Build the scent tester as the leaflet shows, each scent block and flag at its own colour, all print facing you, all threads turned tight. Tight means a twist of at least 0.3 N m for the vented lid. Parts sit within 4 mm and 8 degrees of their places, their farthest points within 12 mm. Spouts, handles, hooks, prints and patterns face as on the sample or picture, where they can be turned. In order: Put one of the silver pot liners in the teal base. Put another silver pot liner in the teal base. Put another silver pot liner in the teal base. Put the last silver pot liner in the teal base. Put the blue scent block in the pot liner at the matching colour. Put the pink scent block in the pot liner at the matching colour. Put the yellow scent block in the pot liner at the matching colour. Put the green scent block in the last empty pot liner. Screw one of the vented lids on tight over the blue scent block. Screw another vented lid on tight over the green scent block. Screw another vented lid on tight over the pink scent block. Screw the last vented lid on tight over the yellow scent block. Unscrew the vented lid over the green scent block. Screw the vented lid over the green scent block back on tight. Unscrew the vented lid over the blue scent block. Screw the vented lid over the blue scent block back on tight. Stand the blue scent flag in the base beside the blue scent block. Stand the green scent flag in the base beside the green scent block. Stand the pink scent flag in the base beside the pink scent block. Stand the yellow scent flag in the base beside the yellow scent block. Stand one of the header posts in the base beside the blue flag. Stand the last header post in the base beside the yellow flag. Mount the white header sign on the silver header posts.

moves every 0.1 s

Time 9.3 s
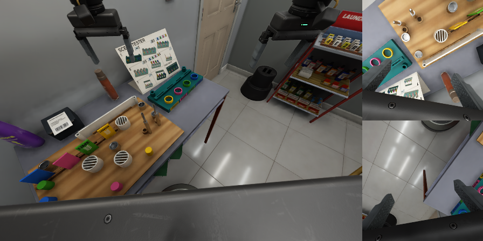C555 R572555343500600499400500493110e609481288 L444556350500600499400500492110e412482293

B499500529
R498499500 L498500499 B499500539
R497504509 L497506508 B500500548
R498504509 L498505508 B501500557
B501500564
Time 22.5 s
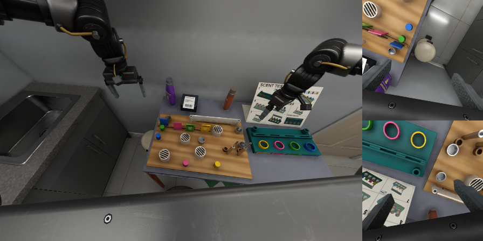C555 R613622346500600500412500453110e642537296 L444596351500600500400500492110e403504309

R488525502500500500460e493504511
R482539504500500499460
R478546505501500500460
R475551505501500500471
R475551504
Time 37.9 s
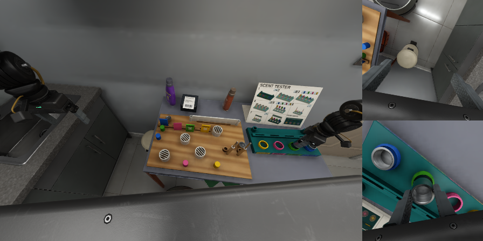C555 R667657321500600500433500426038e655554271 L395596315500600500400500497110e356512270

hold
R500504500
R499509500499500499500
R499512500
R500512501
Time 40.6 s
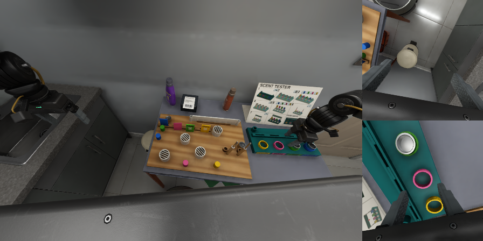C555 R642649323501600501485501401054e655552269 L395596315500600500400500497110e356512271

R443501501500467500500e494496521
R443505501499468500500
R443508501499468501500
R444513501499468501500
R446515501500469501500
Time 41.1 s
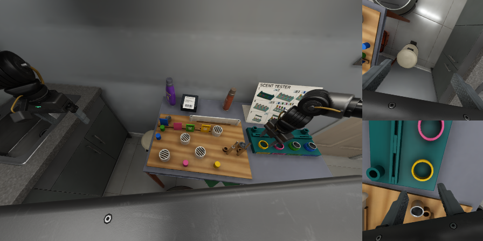C555 R614653323500600500541500409054e650552283 L395596315500600500400500497110e357512270

R446518501500469500500
R449521502500471500500
R457522502500477501500e473513536
R469520502500485501500e481510525
R483513500500492500500e489507514
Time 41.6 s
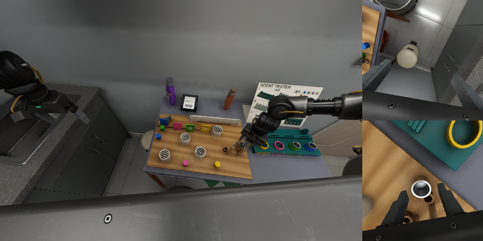C555 R592663324500600500573500432054e638557302 L395596315500600500400500497110e357512270

R494506500e495504506
Re500500501
hold
hold
R500506500500500501500
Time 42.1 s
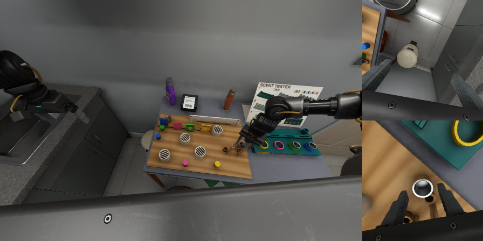C555 R591664324500600500574500433054e636558304 L395596315500600500400500497110e356512270

R500513499
R501515499
R500512500
R500507500
hold
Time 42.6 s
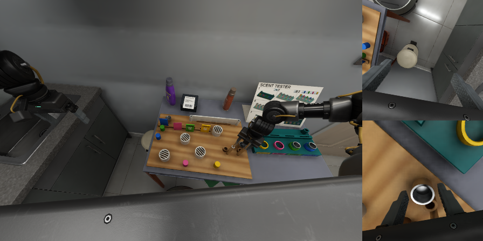C555 R591670324500600500574500433054e635562304 L395596315500600500400500497110e356512270

hold
R500500500500500500460
R500500500500500500460
R500500500500500500460
R500500500500500500460
R500500500500500500461
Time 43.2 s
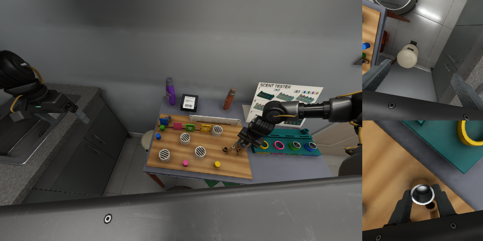C555 R591670324500600500574500433038e635562304 L395596315500600500400500497110e356512270

hold
R500498500
R500488500
R501476500
R507469500
R515467499
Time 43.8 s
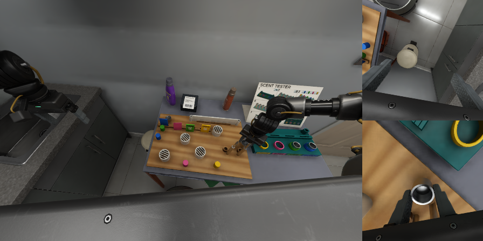C555 R592662324499600500574500433038e638557301 L395596315500600500400500497110e357512270

R530469498e520478475
R544473499
R554480499
R558488499
R559495499
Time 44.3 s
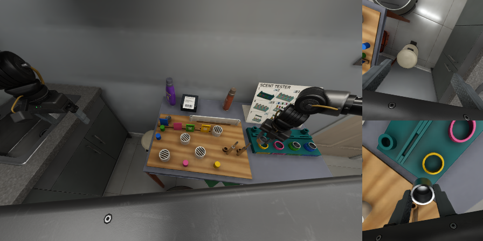C555 R614650323499600500574500433038e649550284 L395596315500600500400500497110e356512270

R559501499
R557509499
R552514499
R541516499501500499500
R527516499
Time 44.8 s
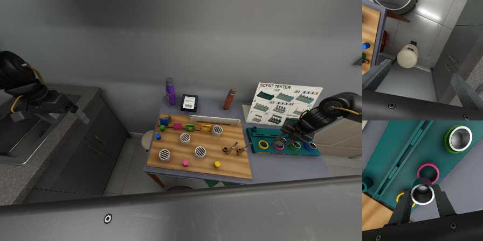C555 R641655323499600500574500433038e654552273 L395596315500600500400500497110e356512270

R513510500
hold
hold
hold
hold
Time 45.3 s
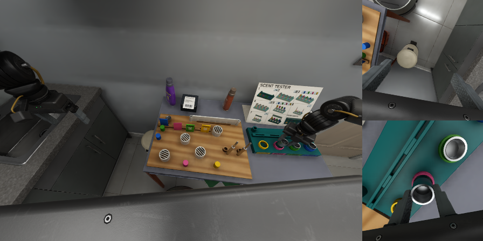C555 R645657323500600500574500433038e654553273 L395596315500600500400500497110e357512270

R500505499
R499509499
R499512499
R500511500
R500513500
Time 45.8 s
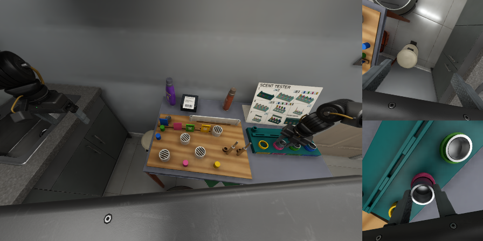C555 R644661323500600500574500433038e653554275 L395596315500600500400500497110e356512270

R499514500
R500510500
R500504500
hold
hold
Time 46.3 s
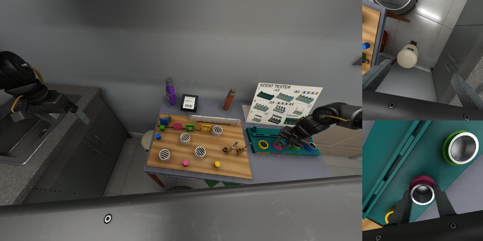C555 R645665323500600500574500433038e653556276 L395596315500600500400500497110e357512271

hold
R500501500500500500513
hold
hold
hold
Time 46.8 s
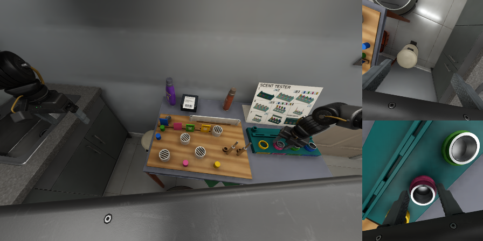C555 R644665323500600500574500433051e653556276 L395596315500600500400500497110e356512270

R500494499
R499483499
R494473502500498499500
R484470505500496499500
R471472509500493499503
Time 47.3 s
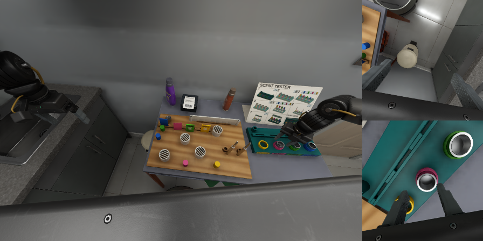C555 R640655324501600501577500436051e654553274 L395596315500600500400500497110e356512271

R459477514501490499500
R449481518501488499500
R446486519501488499500
R445490520501488500500e482494539
R445493519501488500500e478493541
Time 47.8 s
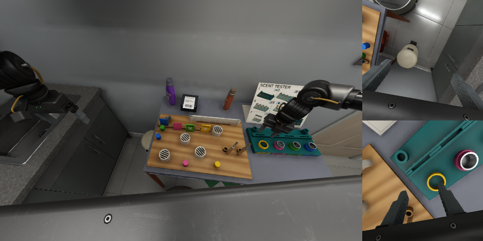C555 R615647333502600503588500453054e648550287 L395596315500600500400500497110e357512270

R445494520501489500500
R444496520501489500500
R445497520501490500500
R445498520502490500500
R445499521502490500500e462498538
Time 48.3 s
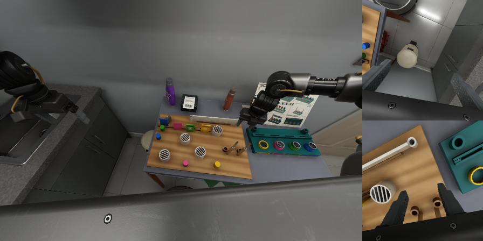C555 R586646343502600506595500470054e633550308 L395596315500600500400500497110e357512270

R445500521502490500500
R445500520501490499500
R444501520501490500500
R445502520501490500500
R445502520502490500500
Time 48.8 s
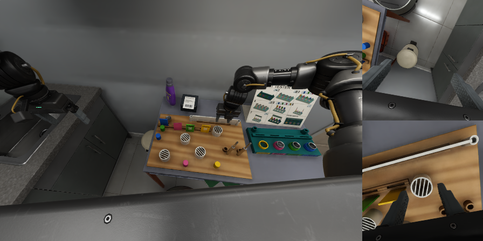C555 R558646354501600508599500487054e610550325 L395596315500600500400500497110e357512270

R445502520502490500500e448501524
R445503520502490500500
R445504520502489500500
R444505518502489501500
R443505518502489501500
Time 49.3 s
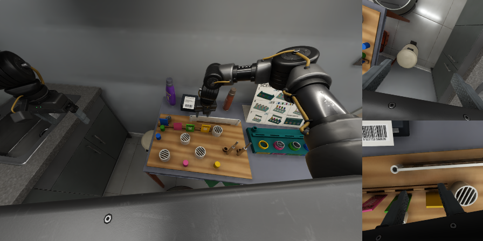C555 R530648364499599511600500506054e583552335 L395596315500600500400500497110e357512270

R444506517502489500500
R444507517502489500500
R445510515502489500500
R444512513502488501500
R444514512502486501500
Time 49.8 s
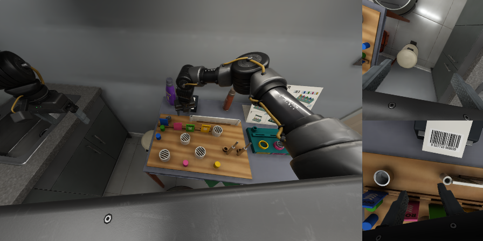C555 R501653371497599513596500526054e554557336 L395596315500600500400500497110e357512270

R445516510503486501500
R446521506503485501500
R454521503503487501500
R467520501502491501500
R482514501501495501500
